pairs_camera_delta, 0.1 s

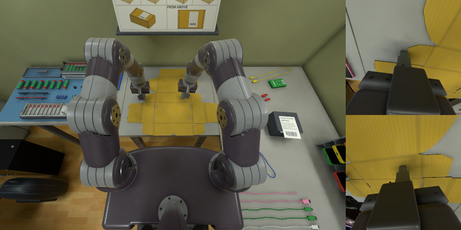R 61 -111 863, -17 44 88, 99 7 16, 0. L -173 -104 862, -1 45 90, 100 0 1, 0. Base. Head 0 63. Camera 1534, 0 -45 -89

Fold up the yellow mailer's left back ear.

R: position x=-1 y=+2 z=+4 rotation rx=-0.1 ry=-0.2 rz=+0.1 | L: position x=+1 y=-2 z=-1 rotation rx=+0.0 ry=+0.2 rz=-0.1 | base forward=+0 left=+0 turn_left=+0.0 | head pan=+0.1 tilt=-0.1
